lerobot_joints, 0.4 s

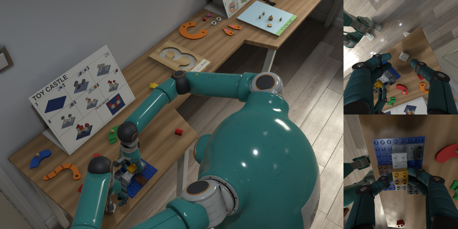R joints 94 15 -73 84 75 -88 94, 414 108 60, 1 2 -100, 99 -12 1, 25, tips 0 -22 145, 12 21 146, -12 20 146. L joints 74 89 -59 130 -90 81 105, 367 286 130, 0 -1 -100, 71 71 -1, 41, tips 0 30 145, 12 -28 146, -12 -28 146. Torso joints 442. Base. Camera -56 599 1195, 32 -55 -77, -86 -52 1
{"right_j1.pos": 93.7, "right_j2.pos": 15.3, "right_j3.pos": -73.0, "right_j4.pos": 84.4, "right_j5.pos": 74.8, "right_j6.pos": -88.3, "right_j7.pos": 94.4, "right_grip.pos": 20, "right_thumb_x.pos": 0.0, "right_thumb_y.pos": -22.0, "right_thumb_z.pos": 144.5, "right_index_x.pos": 11.5, "right_index_y.pos": 20.5, "right_index_z.pos": 146.2, "right_middle_x.pos": -11.5, "right_middle_y.pos": 20.5, "right_middle_z.pos": 146.2, "left_j1.pos": 73.9, "left_j2.pos": 89.1, "left_j3.pos": -59.4, "left_j4.pos": 130.4, "left_j5.pos": -89.9, "left_j6.pos": 80.7, "left_j7.pos": 105.5, "left_grip.pos": 32, "left_thumb_x.pos": 0.0, "left_thumb_y.pos": 29.6, "left_thumb_z.pos": 145.1, "left_index_x.pos": 11.5, "left_index_y.pos": -28.1, "left_index_z.pos": 146.5, "left_middle_x.pos": -11.5, "left_middle_y.pos": -28.0, "left_middle_z.pos": 146.4, "t1.pos": 442.5, "forward.pos": 0.0, "left.pos": 0.0, "turn_left.pos": 0.0}

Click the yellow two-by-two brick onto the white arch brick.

{"right_j1.pos": 93.9, "right_j2.pos": 15.4, "right_j3.pos": -72.7, "right_j4.pos": 84.6, "right_j5.pos": 75.0, "right_j6.pos": -88.7, "right_j7.pos": 94.6, "right_grip.pos": 23, "right_thumb_x.pos": 0.0, "right_thumb_y.pos": -24.6, "right_thumb_z.pos": 144.8, "right_index_x.pos": 11.5, "right_index_y.pos": 22.8, "right_index_z.pos": 146.5, "right_middle_x.pos": -11.5, "right_middle_y.pos": 22.7, "right_middle_z.pos": 146.5, "left_j1.pos": 74.4, "left_j2.pos": 86.4, "left_j3.pos": -61.9, "left_j4.pos": 128.4, "left_j5.pos": -92.5, "left_j6.pos": 80.0, "left_j7.pos": 78.1, "left_grip.pos": 32, "left_thumb_x.pos": 0.0, "left_thumb_y.pos": 30.0, "left_thumb_z.pos": 145.1, "left_index_x.pos": 11.5, "left_index_y.pos": -28.2, "left_index_z.pos": 146.4, "left_middle_x.pos": -11.5, "left_middle_y.pos": -28.1, "left_middle_z.pos": 146.3, "t1.pos": 441.6, "forward.pos": 0.0, "left.pos": -0.2, "turn_left.pos": 0.0}
